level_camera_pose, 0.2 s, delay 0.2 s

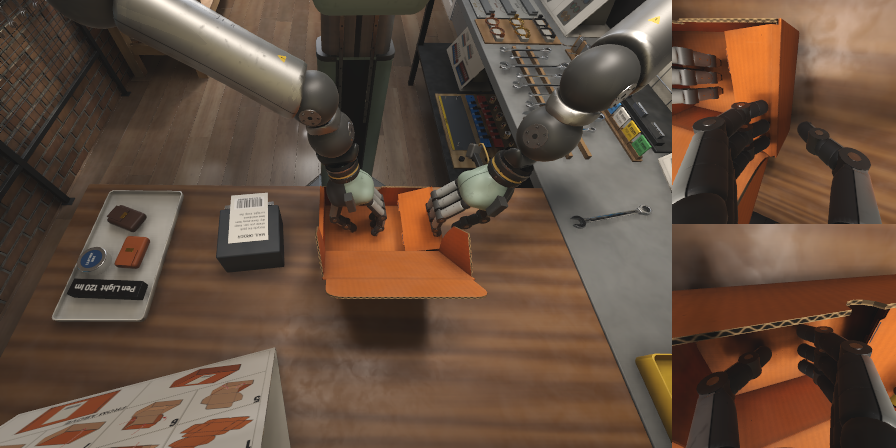R 67 585 353, 30 94 -18, 95 -29 7, 28, tips 0 -23 144, 23 23 147, 0 23 147, -23 23 147. L 231 527 323, -30 95 -5, 95 30 -2, 31, tips 0 25 145, 23 -26 147, 0 -24 147, -23 -23 147. Base. Camera 612, 1 86 52, 100 -2 0
R517646338530594482595471507028t500500500i500500500m500500500r500500500 L558632331470595495595530498031t500500500i500500500m500500500r500500500 B500500500

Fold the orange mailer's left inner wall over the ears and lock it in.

R517649338531594483595470507042t500486504 L558635331475597494597525499029t500501500i500501500m500501500
